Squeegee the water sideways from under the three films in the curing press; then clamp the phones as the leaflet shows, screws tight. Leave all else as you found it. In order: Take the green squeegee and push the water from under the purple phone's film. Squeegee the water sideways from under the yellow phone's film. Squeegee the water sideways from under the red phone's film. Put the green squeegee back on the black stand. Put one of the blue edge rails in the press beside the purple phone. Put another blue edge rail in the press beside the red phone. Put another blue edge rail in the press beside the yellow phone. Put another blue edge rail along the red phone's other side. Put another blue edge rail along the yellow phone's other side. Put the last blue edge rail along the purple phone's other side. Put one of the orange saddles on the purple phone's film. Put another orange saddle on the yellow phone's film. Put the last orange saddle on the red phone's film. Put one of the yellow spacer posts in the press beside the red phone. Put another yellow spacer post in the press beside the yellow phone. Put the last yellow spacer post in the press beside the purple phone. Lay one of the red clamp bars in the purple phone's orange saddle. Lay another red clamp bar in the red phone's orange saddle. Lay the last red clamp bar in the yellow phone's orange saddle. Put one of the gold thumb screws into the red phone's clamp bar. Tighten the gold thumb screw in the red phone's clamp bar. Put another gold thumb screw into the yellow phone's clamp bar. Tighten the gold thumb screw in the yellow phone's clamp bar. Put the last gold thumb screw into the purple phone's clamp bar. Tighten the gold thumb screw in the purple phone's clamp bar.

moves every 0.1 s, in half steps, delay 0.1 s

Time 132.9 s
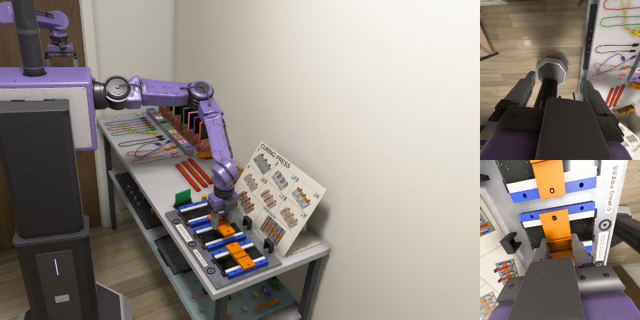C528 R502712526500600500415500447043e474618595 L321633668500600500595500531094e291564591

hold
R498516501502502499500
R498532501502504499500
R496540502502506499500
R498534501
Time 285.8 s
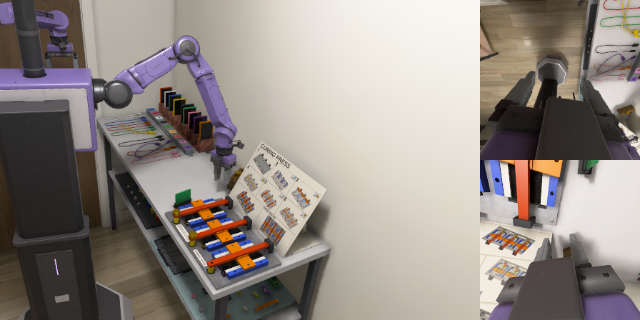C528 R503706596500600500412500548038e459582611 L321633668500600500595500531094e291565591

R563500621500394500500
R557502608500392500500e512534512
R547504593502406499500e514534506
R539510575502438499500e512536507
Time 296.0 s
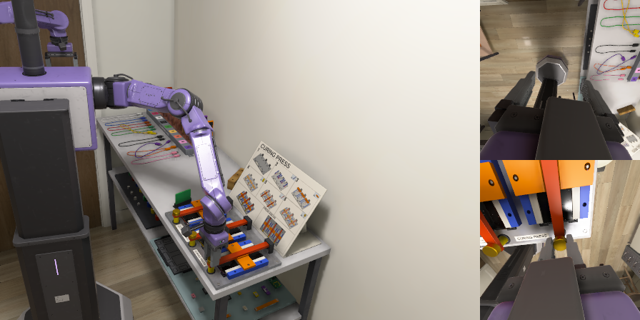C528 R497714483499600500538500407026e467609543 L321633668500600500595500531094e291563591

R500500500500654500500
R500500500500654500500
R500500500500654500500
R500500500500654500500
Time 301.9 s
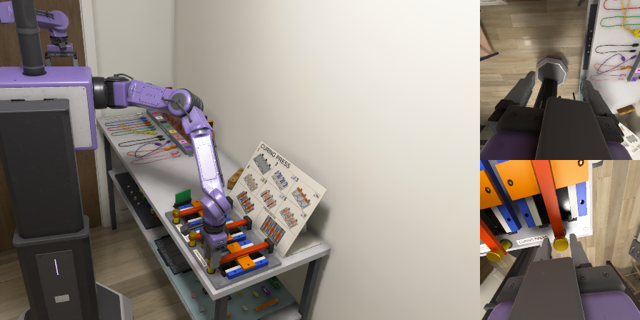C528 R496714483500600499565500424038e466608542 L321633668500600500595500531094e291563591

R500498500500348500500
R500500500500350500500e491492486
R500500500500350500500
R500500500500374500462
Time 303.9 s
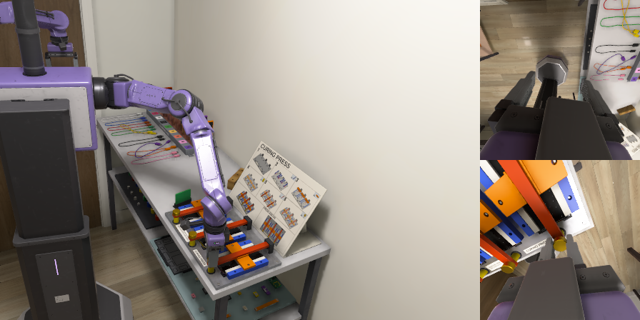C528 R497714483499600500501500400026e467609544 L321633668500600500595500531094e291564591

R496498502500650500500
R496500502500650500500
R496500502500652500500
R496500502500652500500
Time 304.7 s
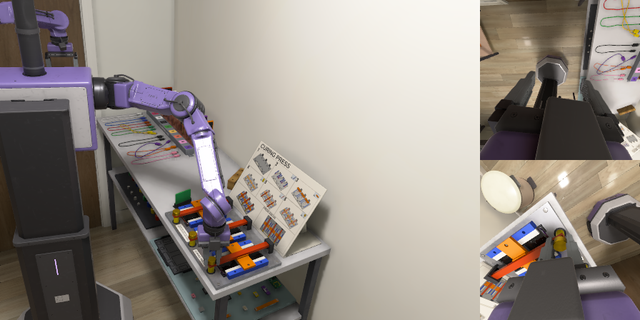C528 R497714483500600501400500506026e468611545 L321633668500600500595500531094e291564591

R499500503500652500500
R499500503500652500500
R499500503500652500500
R499500503500650500500
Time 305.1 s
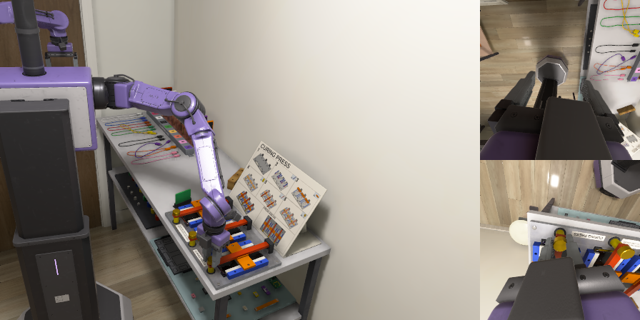C528 R497714483500600501436500577026e469612546 L321633668500600500595500531094e291564591

R501500502500650500500
R501500502500650500500e505508511
R501500502500652500500
R500500500500628500500
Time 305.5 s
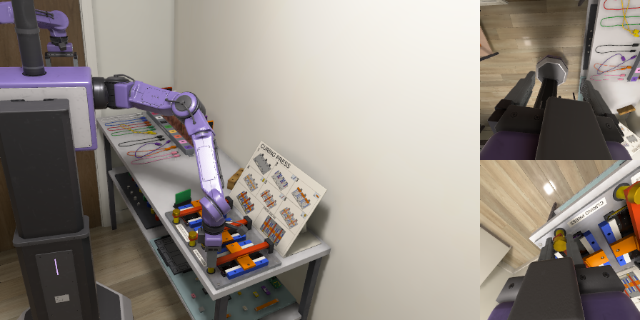C528 R497714483500600500512500599026e470613548 L321633668500600500595500531094e291563591

R500500500500584500500
hold
hold
hold
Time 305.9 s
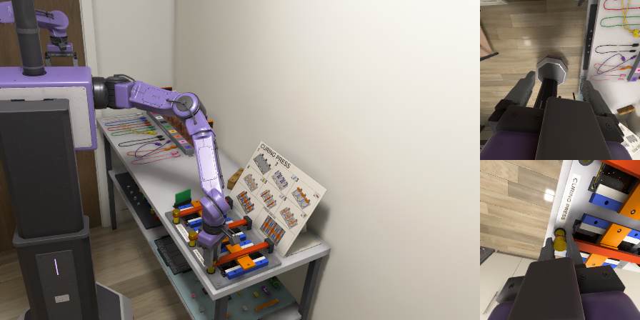C528 R497714483500600500555500584026e470613548 L321633668500600500595500531094e291563591

hold
hold
R500500500500500500512
hold
hold
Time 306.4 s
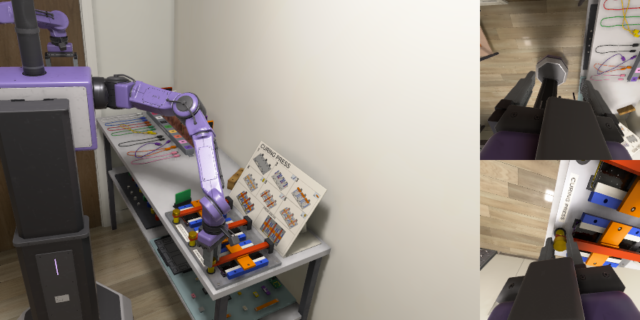C528 R497714483500600500556500583038e470613548 L321633668500600500595500531094e291563591

hold
R500498500500476500500
R500498500500432500500
R500498500500390500500
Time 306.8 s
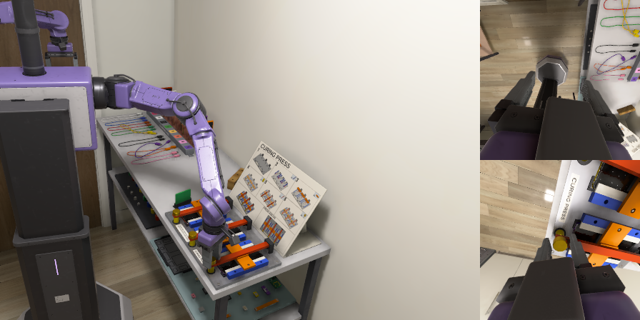C528 R497714483500600500546500589038e470613548 L321633668500600500595500531094e291563591

R500500500500364500500
R500500500500354500500
R498500501500350500500e498496496
R498500501500350500500
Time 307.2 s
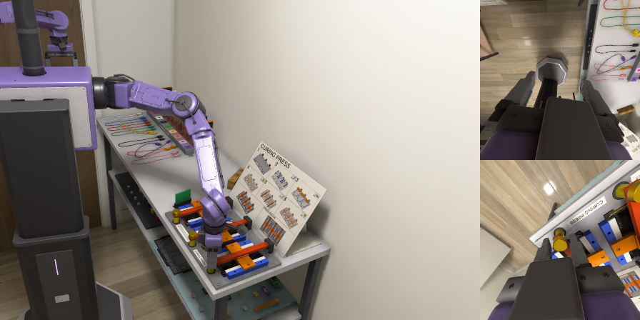C528 R497714483500600500473500596038e469612547 L321633668500600500595500531094e291563591

R498500501500350500500
R500500500500350500500e498498496
R500500500500348500500
R499498498500348500500
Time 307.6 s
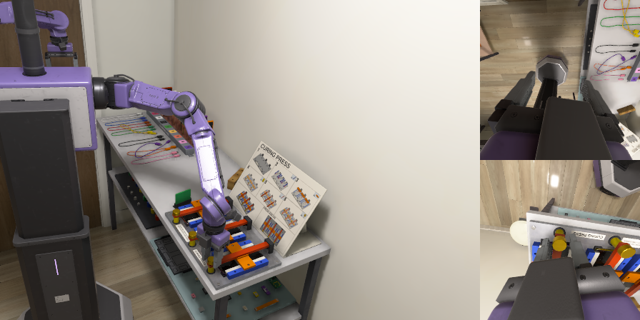C528 R497714483500600500411500546038e469612546 L321633668500600500595500531094e291564591

R499498498500348500500
R500500500500348500500e497496495
R500500500500348500500
R498500501500350500500
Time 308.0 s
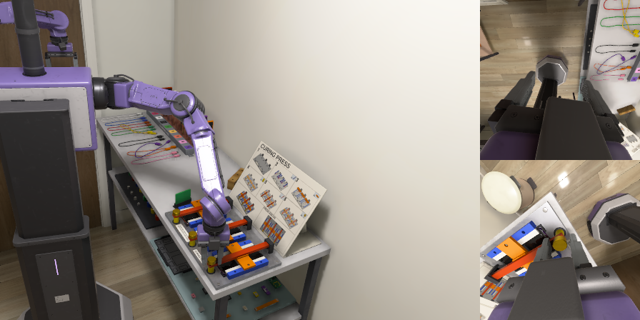C528 R497714483500600500406500466038e468611545 L321633668500600500595500531094e291564591

R498500501501350502500
R497500499500350500500e498496496
R500500500500348500500
R500500500500348500500
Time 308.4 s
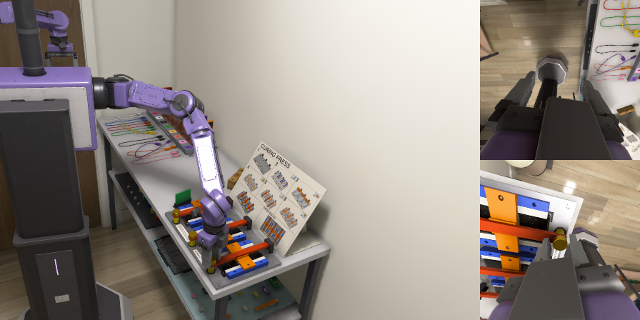C528 R496714483499600500460500408038e468610544 L321633668500600500595500531094e291563591

R500500500498348501500
R499498498498350501500
R500498500500350500500
R500500500500350500500
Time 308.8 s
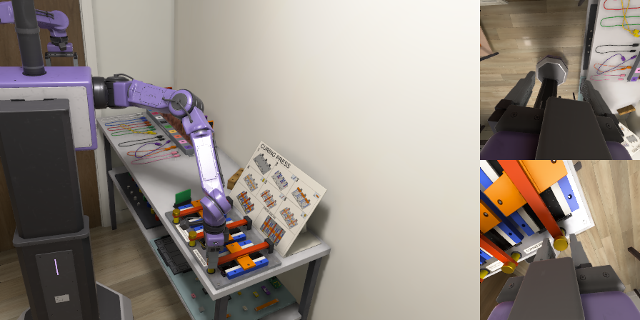C528 R496714483499600499540500408038e467608543 L321633668500600500595500531094e291563591

R500500500500348500500e493490490
R500500500500348500500
R500500500500348500500
R500498500500350500500
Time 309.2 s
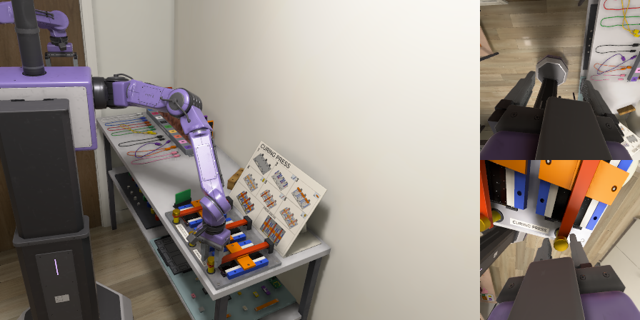C528 R496714483500600499594500467038e466607541 L321633668500600500595500531094e291563591

R500498500500350500500e490490485
R500498500500374500462
R502500499500416500500
hold
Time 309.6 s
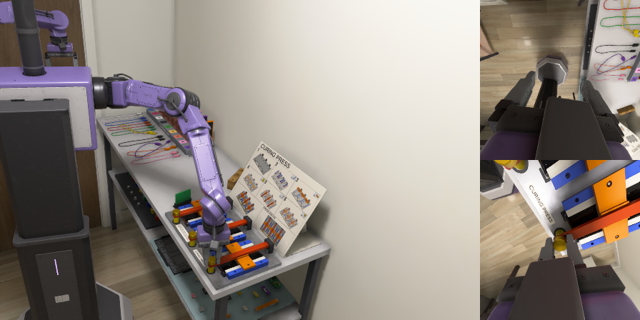C528 R497714483500600500593500536026e464605539 L321633668500600500595500531094e291563591

hold
R500500500500520500500
R500500500500568500500
R500500500500610500500
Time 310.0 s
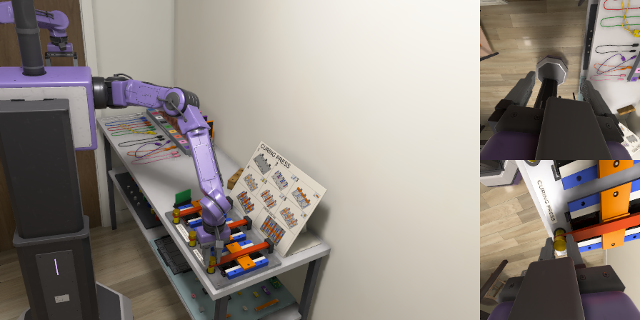C528 R497714483500600500593500537026e464605539 L321633668500600500595500531094e291563591

R500500500500636500500
R497500499500646500500e512514516
R497500499500650500500
R497500499500650500500
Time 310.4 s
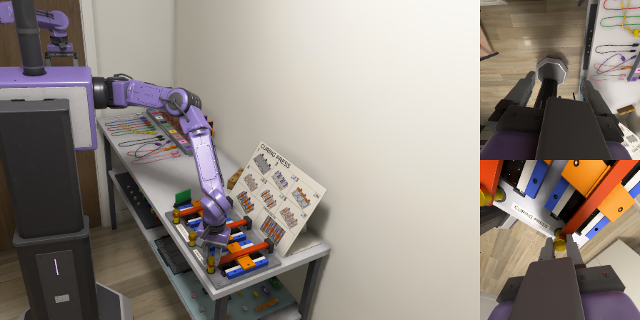C528 R497714483500600500591500458026e466607542 L321633668500600500595500531094e291563591

R497500499500650500500
R497500499500652500500
R497500499500652500500
R497500499500652500500
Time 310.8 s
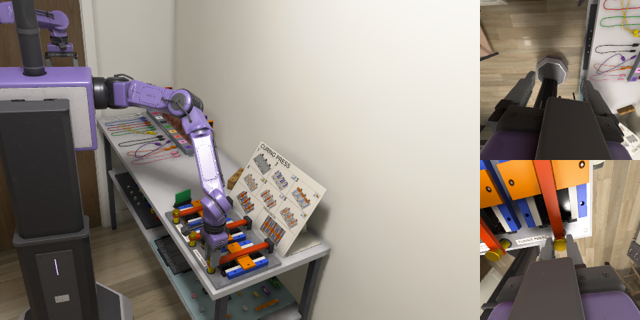C528 R497714483500600500532500405026e467609543 L321633668500600500595500531094e291564591

R496500502500650500500
R496500502500650500500e508512512
R496500502500652500500
R496500502500652500500
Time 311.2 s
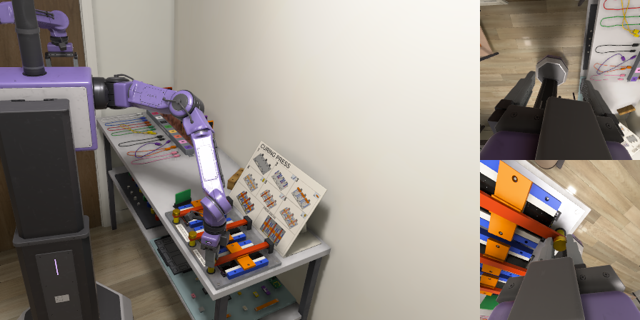C528 R497714483499600500452500412026e468610545 L321633668500600500595500531094e291564591

R496500502500652500500
R496500502500650500500
R496500502500650500500
R497500504502652499500
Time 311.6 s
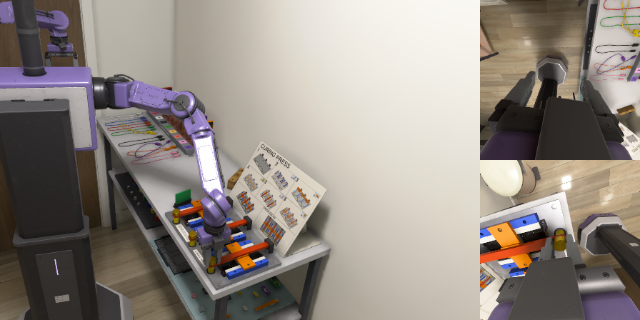C528 R497714483499600500403500475026e468611545 L321633668500600500595500531094e291564591

R499500503502652499500
R499500503502652499500e505510511
R499500503502650499500
R499500503500650500500
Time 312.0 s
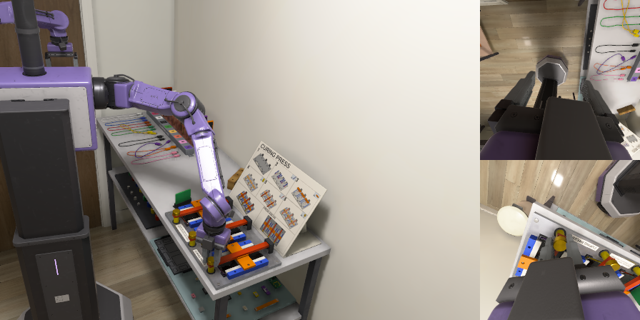C528 R497714483500600501416500554026e469612546 L321633668500600500595500531094e291563591

R499500503500652500500
R499500503500652500500
R501500502500652500500
R501500502500652500500
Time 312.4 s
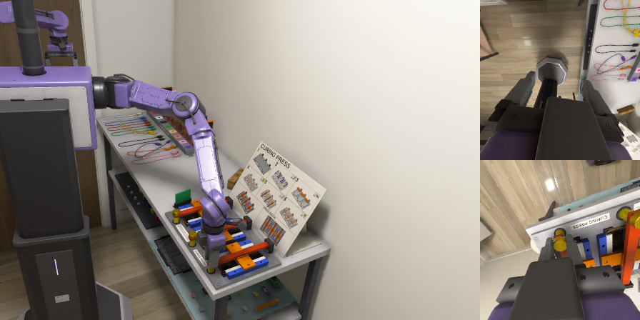C528 R497714483501600500482500598026e469613547 L321633668500600500595500531094e291563591

R501500502500652500500
R500500500500626500500
R500500500500582500500
hold
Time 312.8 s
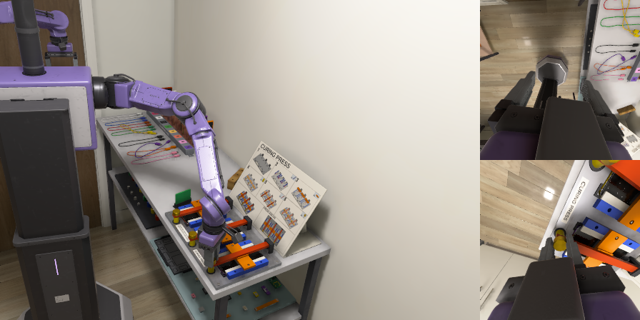C528 R497714483501600500550500587026e470613548 L321633668500600500595500531094e291563591

hold
hold
R500500500500502500500
hold
hold
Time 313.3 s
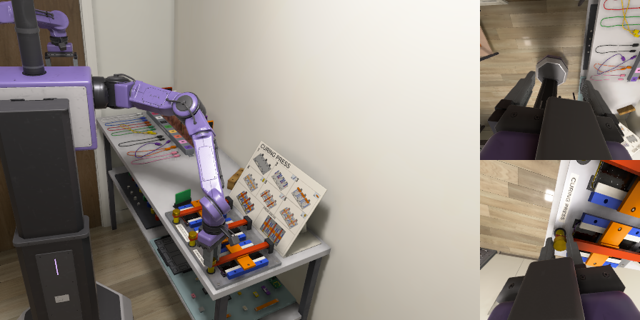C528 R497714483501600500556500583026e470613548 L321633668500600500595500531094e291563591

hold
R500500500500500500512
hold
hold
hold
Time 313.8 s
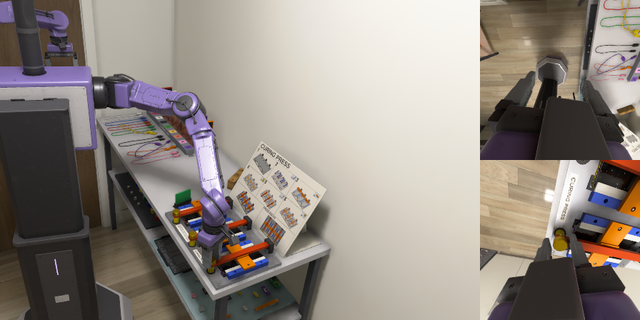C528 R497714483501600500556500583038e470613548 L321633668500600500595500531094e291563591

R500500500500476500500
R500500500500432500500e500502500
R500500500500390500500
R498500501500364500500
R498498501500354500500
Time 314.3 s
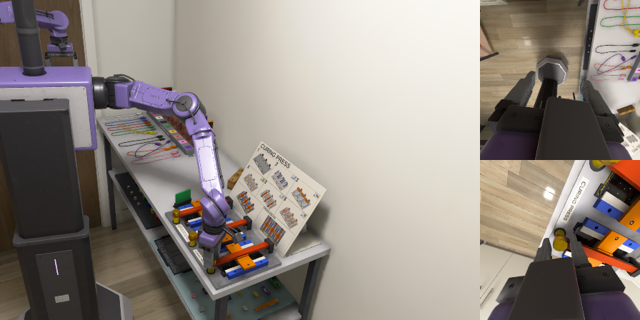C528 R497714483500600500522500597038e469613547 L321633668500600500595500531094e291564591

R500498500500350500500e499498498
R500500500500350500500
R500500500500348500500
R498500501500350500500
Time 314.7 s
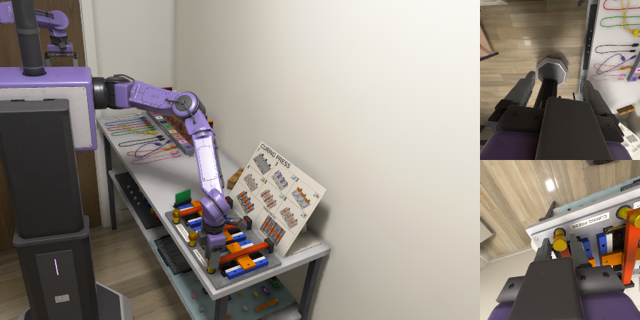C528 R497714483500600500445500584038e469612547 L321633668500600500595500531094e291563591

R498500501500348500500
R497500499500350500500
R500500500500348500500e498498496
R501498497500350500500
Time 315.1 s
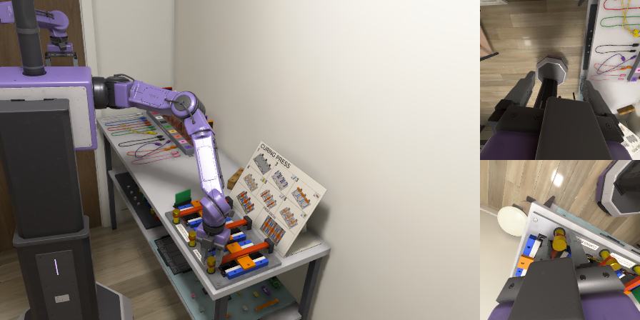C528 R496714483500600501401500517038e469611546 L321633668500600500595500531094e291563591

R500500500500348500500
R500500500500350500500
R500500500500348500500
R498500501500350500500
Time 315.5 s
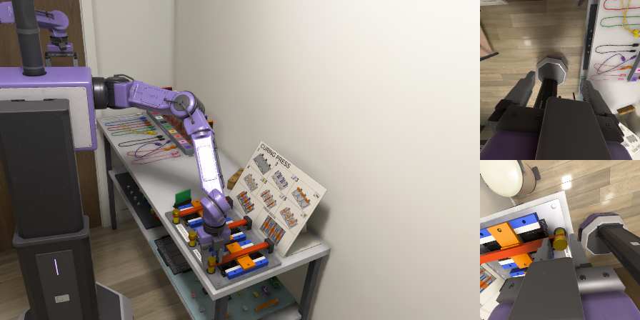C528 R497714483500600500420500440038e468611545 L321633668500600500595500531094e291564591

R499498498498348501500e500496500
R500500500498350501500
R500500500498348501500
R500500500500348500500
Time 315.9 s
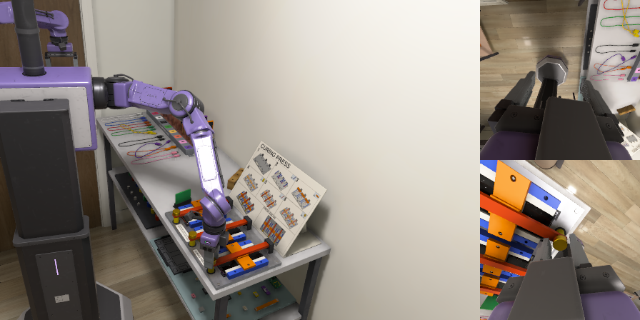C528 R496714483500600500480500402038e468610545 L321633668500600500595500531094e291564591

R500498500500348500500
R499498498500350500500
R499498498500350500500
R500500500500350500500
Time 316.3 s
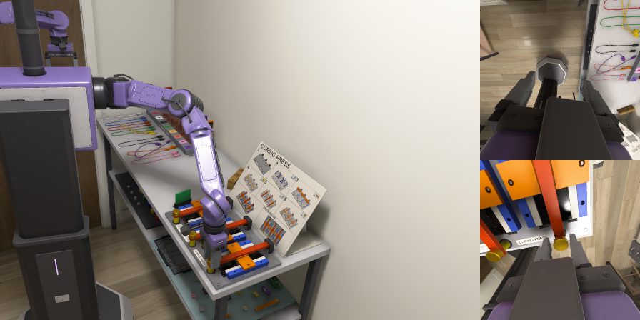C528 R496714483500600499566500425038e466608542 L321633668500600500595500531094e291564591

R500500500500348500500e493492490
R500500500500348500500
R500500500500348500500
R500500500500374500462
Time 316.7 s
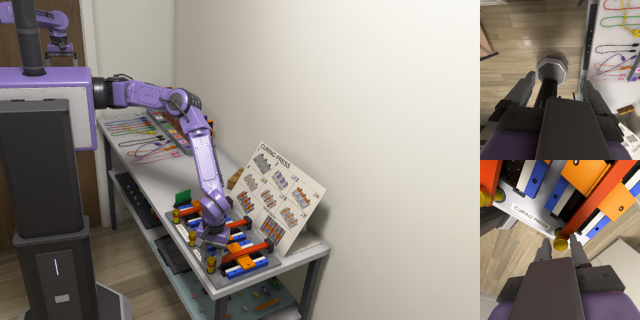C528 R496714483500600500600500497038e465607540 L321633668500600500595500531094e291564591

R500500500499418498500
hold
hold
R500498500500520500500
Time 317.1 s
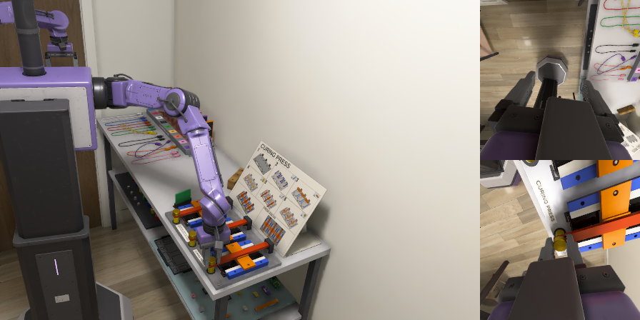C528 R497714483501600500591500541026e464606539 L321633668500600500595500531094e291564591

R500498500500566500500
R500498500500610500500
R498498501500636500500
R498498501500646500500
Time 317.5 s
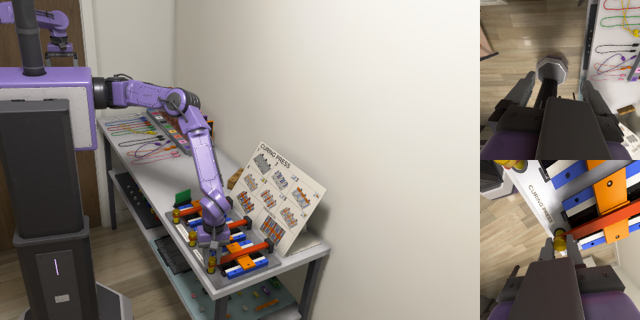C528 R497714483500600499600500507026e465606541 L321633668500600500595500531094e291564591

R497498499500650500500e514516520
R497498499500650500500
R497498499500650500500
R497498499500650500500
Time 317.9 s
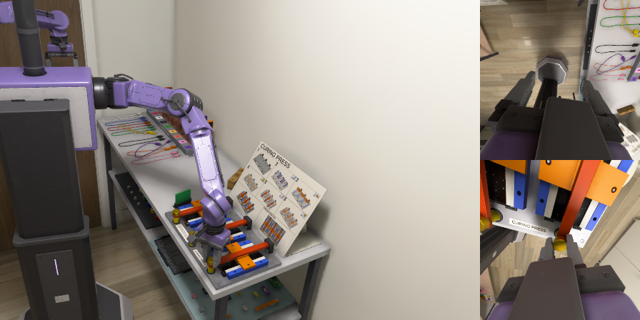C528 R497714483500600499574500433026e467608543 L321633668500600500595500531094e291563591

R498498501500652500500
R498498501500652500500
R498498501500652500500
R496498502500652500500
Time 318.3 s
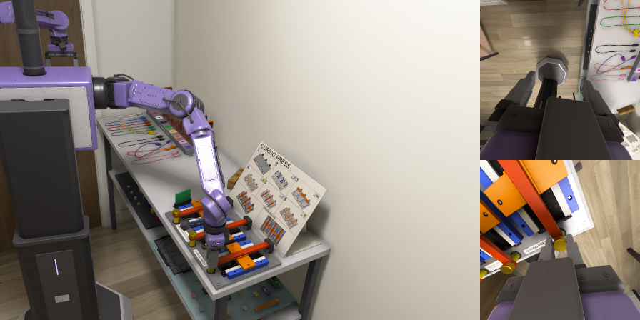C528 R497714483499600500501500400026e468610544 L321633668500600500595500531094e291563591

R496498502500652500500
R496498502500650500500
R496500502500650500500e505510511
R496500502500650500500
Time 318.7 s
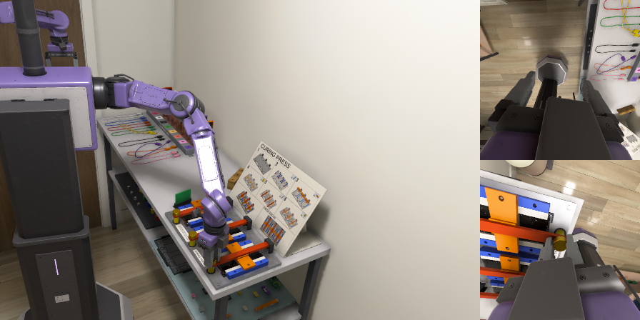C528 R497714483499600500428500431026e468611545 L321633668500600500595500531094e291563591

R496500502500652500500
R498500501500652500500
R499500503500652500500
R499500503500652500500
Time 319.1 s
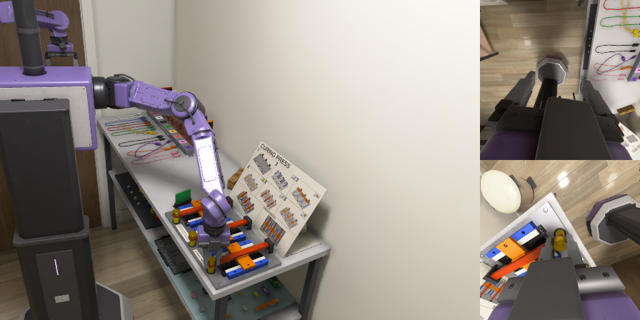C528 R497714483499600501400499505026e469612546 L321633668500600500595500531094e291563591

R499500503500650500500
R499500503500650500500
R499500503500650500500e504506509
R499500503500652500500
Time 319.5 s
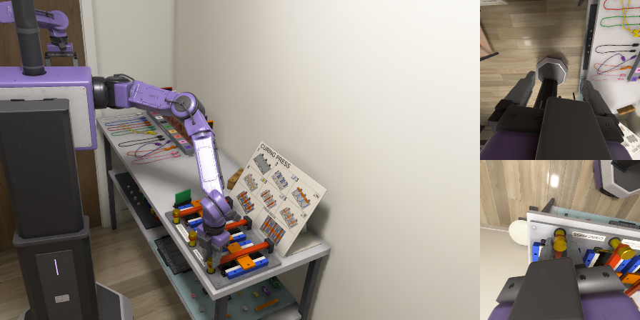C528 R497715483500600501436499576026e469612546 L321633668500600500595500531094e291563591

R499500503500652500500
R500498500500652500500
R500498500500652500500
R500498500500626500500
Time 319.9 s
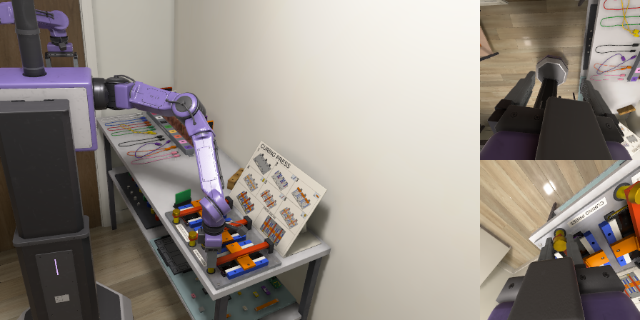C528 R497715483500600500512499599026e469613547 L321633668500600500595500531094e291564591

R500498500500584500500
R500500500500468500500
hold
R500500500500444500500
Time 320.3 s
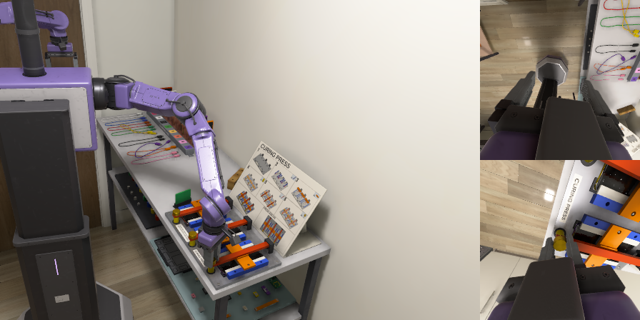C528 R497714483500600500542500591026e469613547 L321633668500600500595500531094e291564591

hold
hold
R500500500500536500500
R500500500500570500500
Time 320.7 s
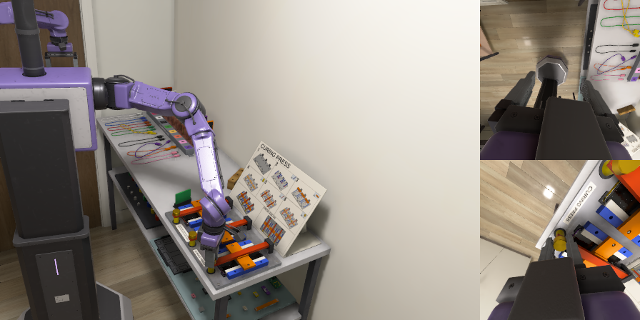C528 R497714483500600500526500596026e469613547 L321633668500600500595500531094e291564591

R500500500500572500500
hold
hold
hold
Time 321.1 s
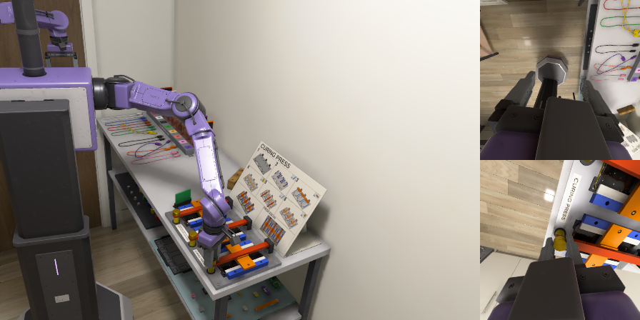C528 R497714483500600500554500584026e469613547 L321633668500600500595500531094e291564591

hold
hold
R498500501500504500512
hold
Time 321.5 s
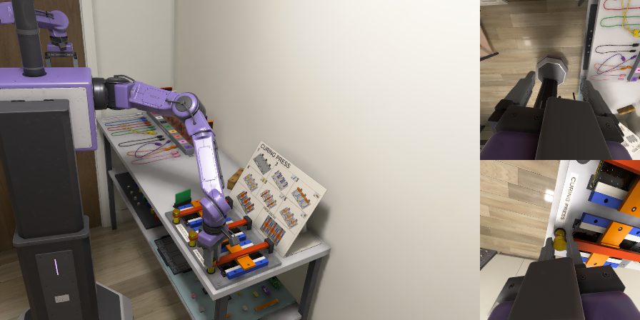C528 R497715483500600500556500583037e469613547 L321633668500600500595500531094e291564591

hold
hold
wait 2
R500476500
R499452498
